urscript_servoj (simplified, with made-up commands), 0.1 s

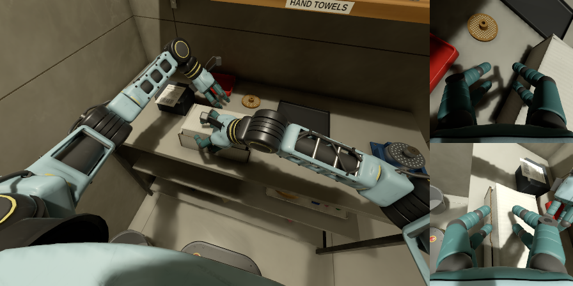R joints 63 22 -76 114 47 -56 85, 434 137 106, 35 69 -63, 91 -7 42, 34, tips 19 -25 131, 19 25 131, -19 28 131, -19 -24 131. L joints 60 26 -39 59 82 -83 51, 627 139 70, 13 -62 -77, -85 -47 23, 34, tips 19 25 131, 19 -25 131, -19 -25 131, -19 27 132. Torso joints 594. Base. Head 16 54. Camera 125 21 505, 56 16 -81, 27 -96 0
right: servoj([1.0993, 0.3797, -1.3198, 1.9875, 0.8147, -0.9845, 1.4795])
right: rq_move(177)
right: set_thumb([0.019, -0.025, 0.131])
right: set_index([0.019, 0.025, 0.131])
right: set_middle([-0.019, 0.028, 0.131])
right: set_ring([-0.019, -0.024, 0.131])
left: servoj([1.0426, 0.4486, -0.6867, 1.0381, 1.4232, -1.4507, 0.8945])
left: rq_move(178)
left: set_thumb([0.019, 0.025, 0.131])
left: set_index([0.019, -0.025, 0.131])
left: set_middle([-0.019, -0.025, 0.131])
left: set_ring([-0.019, 0.027, 0.132])
set_torso([0.594])
set_base([0.000, 0.000, 0.0000])
set_head([0.2774, 0.9421])

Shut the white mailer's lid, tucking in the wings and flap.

right: servoj([1.0644, 0.3838, -1.3342, 1.9735, 0.8169, -0.9610, 1.4761])
right: rq_move(178)
right: set_index([0.019, 0.025, 0.132])
right: set_middle([-0.019, 0.020, 0.131])
right: set_ring([-0.019, -0.025, 0.131])
left: servoj([1.0420, 0.4489, -0.6858, 1.0383, 1.4234, -1.4492, 0.8928])
left: rq_move(179)
left: set_ring([-0.019, 0.026, 0.131])
set_base([0.000, 0.000, 0.0001])
